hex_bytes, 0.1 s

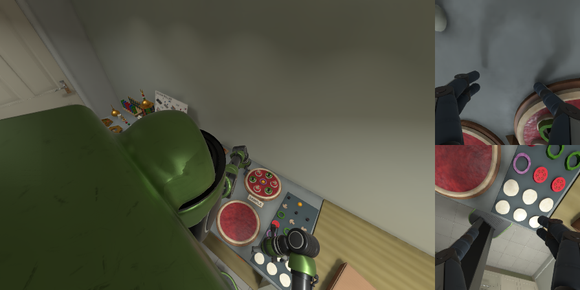R 214 813 148, 4 100 -1, 99 -4 -15, 100, tips 0 -59 146, 12 58 146, -12 58 147. L 145 936 648, -25 97 -5, 94 26 22, 92, tips 0 54 146, 12 -54 147, -12 -55 146. Base. Head 62 45. Camera 1827, 0 71 71, 100 0 0

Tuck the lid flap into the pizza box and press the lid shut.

80080080080080080036A8008008008008008008008008007F28147F38008008003DF800800800800800800800800800800800800800800
